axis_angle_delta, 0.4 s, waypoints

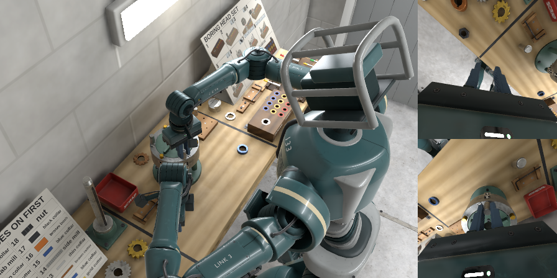R 445 48 174, -1 0 -100, 36 93 0, 14. L 313 270 199, 0 0 -100, 52 -85 0, 30. Base. Camera -70 725 1219, 35 -55 -76, -85 -53 0

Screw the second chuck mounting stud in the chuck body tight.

right position: 0.1 -0.1 0.0; rotation: -0.01 0.00 -1.00 55.0; gripper: 0.0
left position: 0.0 0.0 0.0
base: 0.0 0.0 0.0
